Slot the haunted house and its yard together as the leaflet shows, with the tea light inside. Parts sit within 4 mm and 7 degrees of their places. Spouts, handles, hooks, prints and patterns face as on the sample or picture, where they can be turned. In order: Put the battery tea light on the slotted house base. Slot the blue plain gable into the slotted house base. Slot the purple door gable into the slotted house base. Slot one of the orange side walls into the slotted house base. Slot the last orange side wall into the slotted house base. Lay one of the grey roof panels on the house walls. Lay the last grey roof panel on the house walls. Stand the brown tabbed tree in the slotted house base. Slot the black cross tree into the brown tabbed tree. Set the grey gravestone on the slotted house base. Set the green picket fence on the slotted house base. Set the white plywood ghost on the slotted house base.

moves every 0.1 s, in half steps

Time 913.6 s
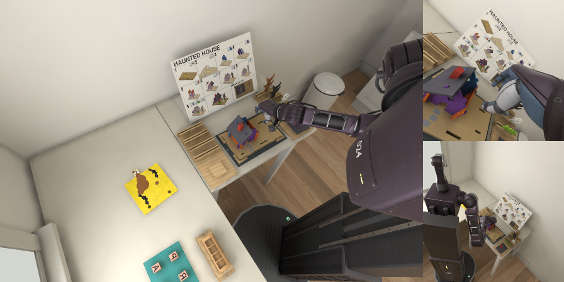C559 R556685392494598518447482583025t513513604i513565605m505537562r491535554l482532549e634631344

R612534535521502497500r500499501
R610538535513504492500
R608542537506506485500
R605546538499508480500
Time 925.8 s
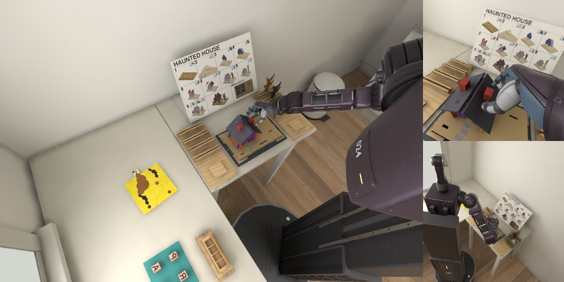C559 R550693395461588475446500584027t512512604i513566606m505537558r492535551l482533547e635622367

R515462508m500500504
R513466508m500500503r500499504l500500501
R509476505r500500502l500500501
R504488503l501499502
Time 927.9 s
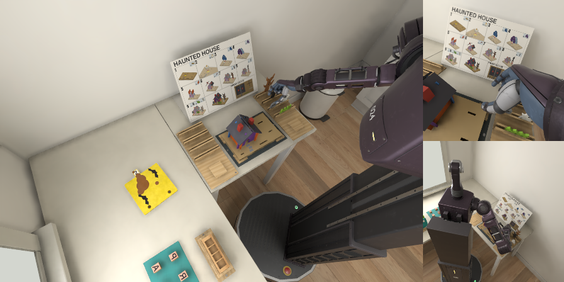C559 R573687420459588477451500587026t512513604i513566606m505537562r492534556l482533550e658617387

hold
hold
hold
Rt500498501i500504501m500500504
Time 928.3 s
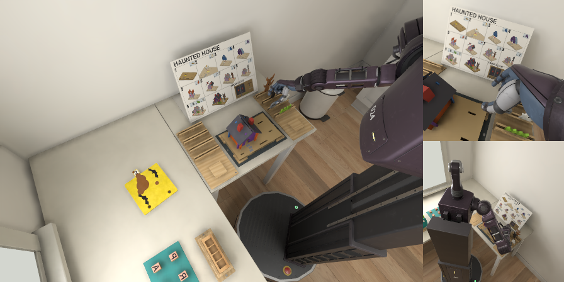C559 R573687420459588478451499587026t512513604i513566606m505537562r492534556l482533550e658617386

Rt500491501i502511501m499503519
Rt500483500i504516500m498521536
Rt500480498i505518498m499541536
Ri505513498m500548523
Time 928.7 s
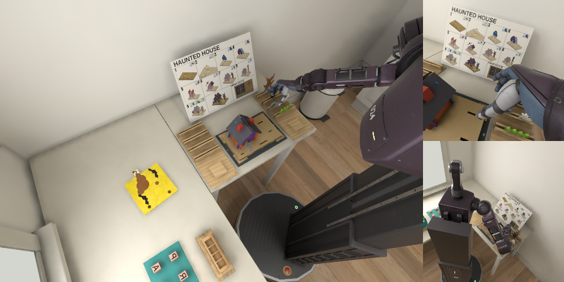C559 R573687420459588478451500587068t512494604i517585605m503564602r492534556l482533550e658617387

Rm502531507
Rm502517500
hold
R498500500t500507501i501496501m500495500
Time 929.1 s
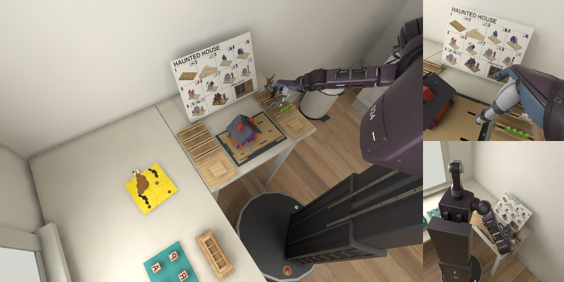C559 R573687420459588478451500587081t512490603i519588605m506589605r492534556l482533550e658617387

R497498504505500497500t500516501i500488500m500487500
R499494508509500493500t500515501i500489500
R498490516518500489500t500512500i500493499m500488500
R498488526527502482500t500512500i500491499m500488500
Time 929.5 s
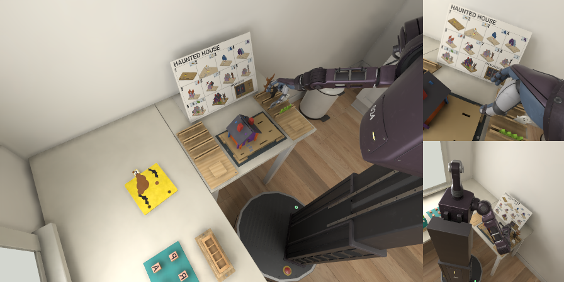C559 R574686422463592485451495587054t512507605i520575605m505573605r492534556l482533550e657618385

R498486540532502477500t500513500i500489500m500488500
R500488553534504473500t500506500i500488500m500488500
R499492562532504473500t500503500m500495500
R498498568529504472500t500503500i500495500m500496500
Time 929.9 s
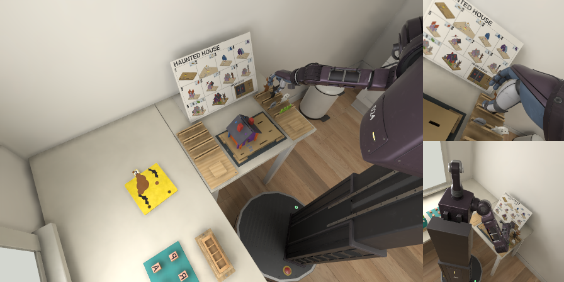C559 R574684434480598506452485586033t512516605i520562605m505561605r492534556l482533550e653622384

R497502570523502471500i500496500
R499504573519502470500m500498500
R499508571515502470500t501513497i500493498m500493498r500500498l500500498
R497510570510500471500t500501500i501500500m500499500r499500500l499500500e453488556
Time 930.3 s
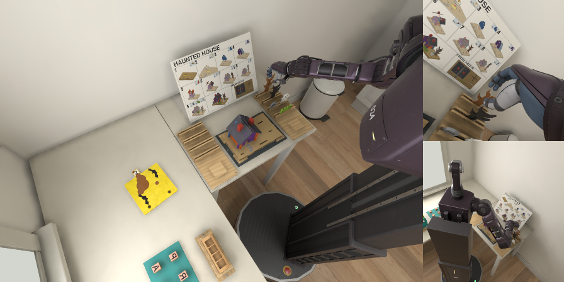C559 R575685448500598518449485585020t513524604i520556604m505556604r492534555l482533549e645623391

R498514566506498471500i500501500m500501500l500500501
R501518563502498472500i500503501r500500501l500500501
R503522549501500478500
R503524535500500486500
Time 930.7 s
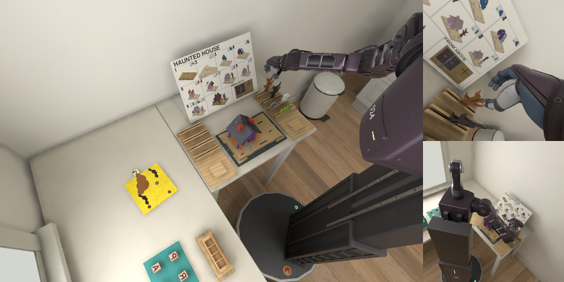C559 R576689460516597519447492584027t512520605i520559605m505559605r492534556l482533550e636621400

R504522515501500492500
R503516505
R500508498
hold
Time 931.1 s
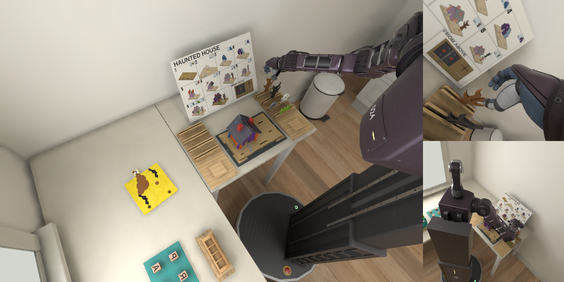C559 R577692462518596520446493584027t512520605i520559605m505559605r492534556l482533550e633622401

hold
R500500500
hold
hold
R500512500t500507500i500495500m500496501
